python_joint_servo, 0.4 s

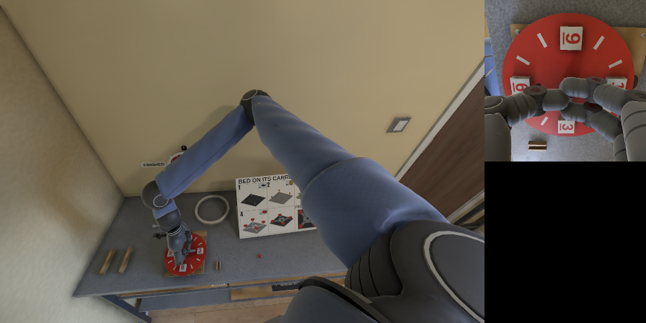R joints 90 18 -117 117 -66 -13 -146, 553 2 55, 0 0 -100, 89 -45 0, 0, tips 0 -7 156, 15 5 159, -15 5 158. Torso joints 790. Base. Camera 132 -46 836, 67 -38 -63, -49 -87 0
arm.servo_j([1.566, 0.313, -2.050, 2.049, -1.144, -0.227, -2.555])
arm.gripper.move(0.000)
arm.move_thumb(0.000, -0.007, 0.156)
arm.move_index(0.015, 0.005, 0.159)
arm.move_middle(-0.015, 0.005, 0.158)
torso.move(0.790)
base.move(0.000, 0.000, 0.000)

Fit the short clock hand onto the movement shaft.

arm.servo_j([1.550, 0.312, -2.058, 2.036, -1.135, -0.240, -2.567])
arm.move_thumb(0.000, 0.001, 0.151)
arm.move_index(0.015, -0.004, 0.154)
arm.move_middle(-0.015, -0.003, 0.154)
